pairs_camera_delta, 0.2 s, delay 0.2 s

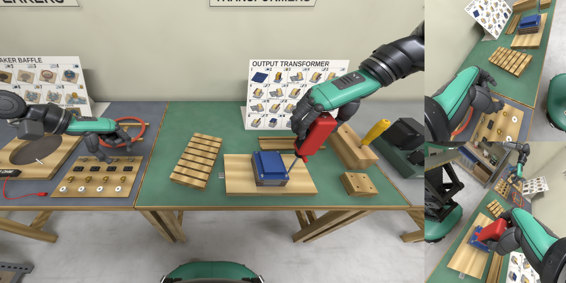R 234 -19 364, 1 69 72, -100 1 1, 36, tips 15 22 124, 20 73 125, 4 73 125, -12 66 122, -28 67 109. L -265 34 447, 12 76 64, -70 52 -49, 26, tips 15 -18 125, 15 -75 126, 6 -43 74, -10 -40 66, -22 -39 60. Base. Head 0 42. Camera 516, 0 -68 -73

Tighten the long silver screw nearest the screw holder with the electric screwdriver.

R: position x=+0 y=+3 z=+1 rotation rx=+0.0 ry=-0.3 rz=+0.3 grip=-15 thumb thumb_x=+3 thumb_y=+32 thumb_z=-11 index index_x=+0 index_y=-21 index_z=-6 middle middle_x=+1 middle_y=-13 middle_z=-4 ring ring_x=+0 ring_y=+0 ring_z=+0 little little_x=+0 little_y=+0 little_z=+0 | L: position x=+0 y=+0 z=+0 grip=-1 thumb thumb_x=+0 thumb_y=+0 thumb_z=+0 index index_x=+0 index_y=+0 index_z=+0 middle middle_x=+0 middle_y=+0 middle_z=+0 little little_x=+0 little_y=+0 little_z=+0 | base forward=+0 left=+0 turn_left=+0.0
